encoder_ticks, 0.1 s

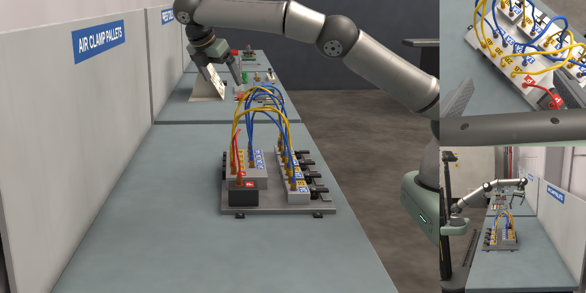R joints -9 51 -38 40 -3 108 109, 624 -140 332, -35 -42 -84, -76 65 0, 105. Torso joints 485. Base. Camera 587 1189 552, 3 -95 -30, -100 -3 -2
1948,2627,1617,2500,2017,3280,3290,105,485,0,0,2048

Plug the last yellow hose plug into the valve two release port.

1955,2639,1618,2475,2014,3293,3283,110,485,0,0,2048
